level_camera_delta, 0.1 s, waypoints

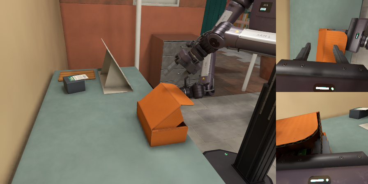R 116 428 809, -98 10 -16, -15 9 98, 2. L 163 302 766, -62 77 13, 78 59 23, 62. Base. Camera 1314, 2 45 89, 100 -4 0

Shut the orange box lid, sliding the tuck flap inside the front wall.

R499501500501501498498 L496512504497502498500 B500500500
